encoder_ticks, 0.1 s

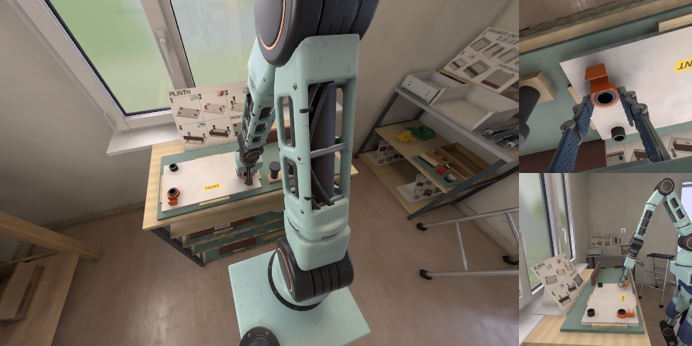R joints 3 22 8 136 -88 5 91, 462 25 70, 37 0 -93, 1 100 0, 47. Torso joints 426. Base. Head -17 52. Camera -8 113 676, 59 -18 -79, -30 -95 0
2078,2301,2136,3595,1052,2100,3084,47,426,0,0,2048,1850,2639

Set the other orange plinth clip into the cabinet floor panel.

2074,2312,2134,3596,901,2104,3237,36,426,0,0,2048,1850,2639
